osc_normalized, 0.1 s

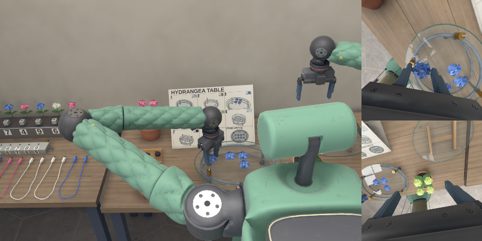R 632 -214 382, 0 0 -100, 0 -100 0, 110. L 540 206 162, 0 1 -100, 68 -73 -1, 46. Camera -555 257 1168, 80 5 -59, 1 -100 -7

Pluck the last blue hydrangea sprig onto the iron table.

[0.000, 0.000, 0.000, 0.000, 0.000, 0.000, -1.00, 0.023, -0.134, -0.035, 0.000, 0.000, 0.000, 0.19]
